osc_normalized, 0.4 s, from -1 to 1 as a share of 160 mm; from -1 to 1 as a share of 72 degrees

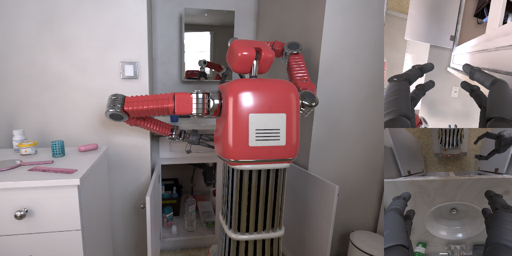R 469 -45 1054, 0 0 -100, 0 100 0, 126, tips 18 -74 147, 18 74 147, -18 74 147, -18 -74 147. L 324 118 718, 18 -93 -32, 96 23 -14, 50, tips 18 33 147, 18 -33 147, -18 -33 147, -18 33 147. Camera -888 402 1033, 97 -14 -18, -14 -99 1

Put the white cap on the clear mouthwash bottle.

[0.000, 0.000, 0.000, 0.000, 0.000, 0.000, -1.00, 0.000, 0.000, 0.000, 0.000, 0.000, 0.000, 0.000, 0.000, 0.000, 0.000, 0.000, 0.000, 0.025, -0.061, -0.091, -0.021, 0.108, 0.042, 0.21, 0.000, 0.000, 0.000, 0.000, 0.000, 0.000, 0.000, 0.000, 0.000, 0.000, 0.000, 0.000]
